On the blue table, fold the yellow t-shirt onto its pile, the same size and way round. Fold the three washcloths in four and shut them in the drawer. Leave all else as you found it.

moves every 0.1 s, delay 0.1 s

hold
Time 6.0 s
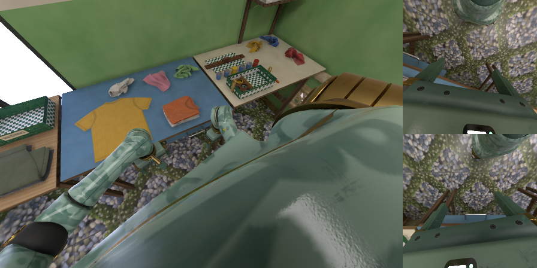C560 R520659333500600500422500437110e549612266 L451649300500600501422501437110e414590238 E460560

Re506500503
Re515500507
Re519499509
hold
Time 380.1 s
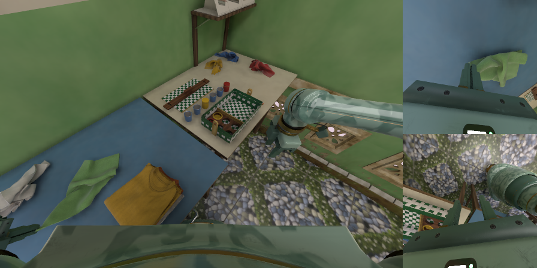C555 R565610315500600500492500400043e625545276 L369630253506594532514467593003e369509214 E500554

L496503463501497499500
L497503463501497500500
L497502470501497500500
L499501480500498500500
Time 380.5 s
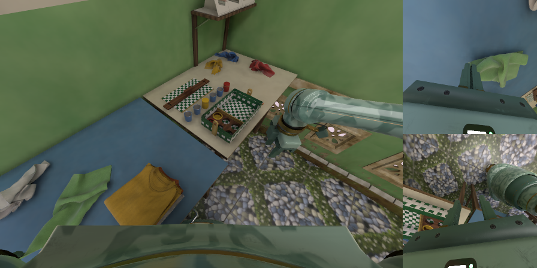C555 R565610315500600500492500400043e626545276 L367632237505594534510466594003e369507216 E500554

L499501490
hold
L500500499
hold
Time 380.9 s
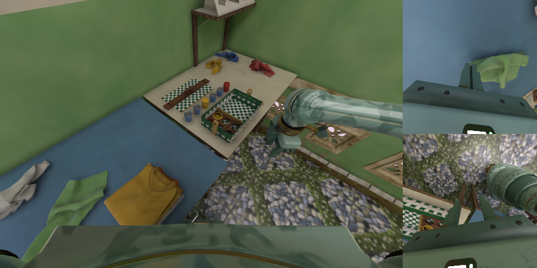C555 R565610315500600500492500400043e626545276 L367632231505594534508466594003e369508216 E500554

hold
L502500504 B499501502
L504500510501501500500 B497503506
L506500516501502500500 B494505510
L507500519500502500500 B492506512
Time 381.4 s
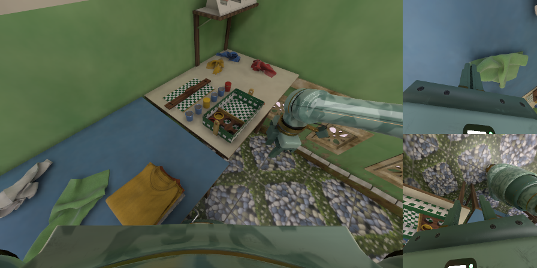C555 R565610315500600500492500400043e626545276 L368632234505594534509466593003e369508216 E500554

L508500519500502499500 B491506513
L507499516500502500500 B492506512
L505500511500501500500 B495504508
L502500505
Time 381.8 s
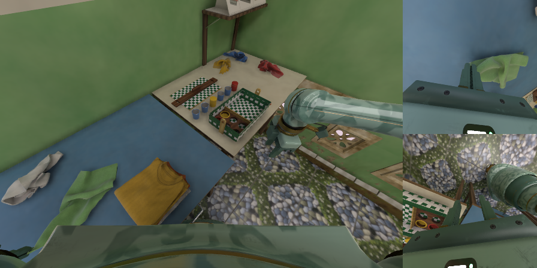C555 R565610315500600500492500400043e626545276 L371632242506594534512466593003e370508214 E500554

hold
hold
hold
hold
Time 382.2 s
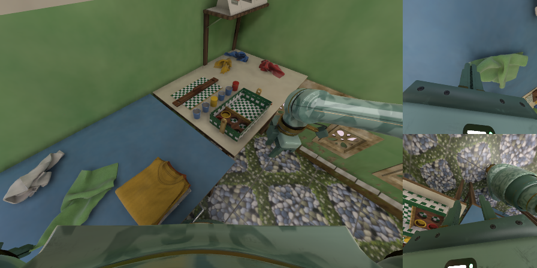C555 R565610315500600500492500400043e625545276 L371632242506594534512466593003e369509212 E500554

B496499500
B487497500
B474494500
B462491500
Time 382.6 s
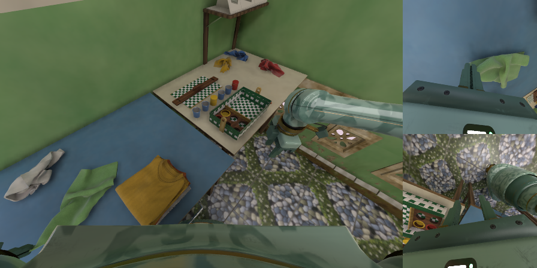C555 R565610314500600500492500400043e625544276 L371632242506594533512466593003e369509213 E500554

B452489501
B445488501
B442487500
B441487500
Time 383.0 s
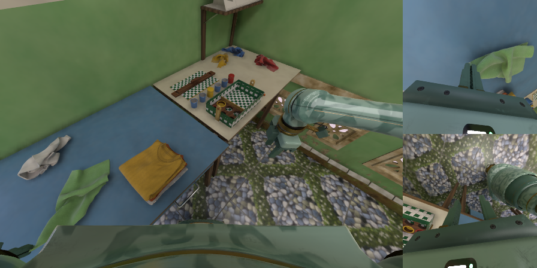C555 R565610315500600500492500400043e625545279 L371632242506594534512466593003e369509216 E500554

B442487501
B447488501
B456490500
B467492500
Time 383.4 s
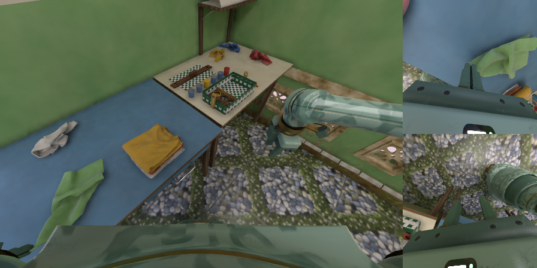C554 R565610315500600500492500400043e625545279 L371632243506594534512466593003e369509216 E500554

B479495500
hold
hold
hold
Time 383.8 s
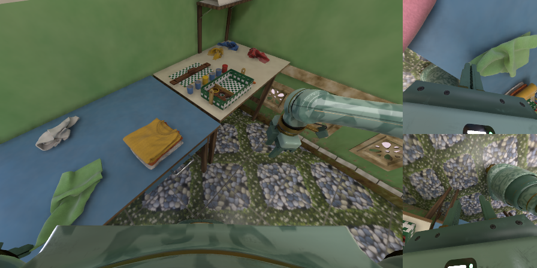C555 R565610315500600500492500400043e625545277 L371632242506594534512466593003e369509213 E500554

hold
hold
hold
hold
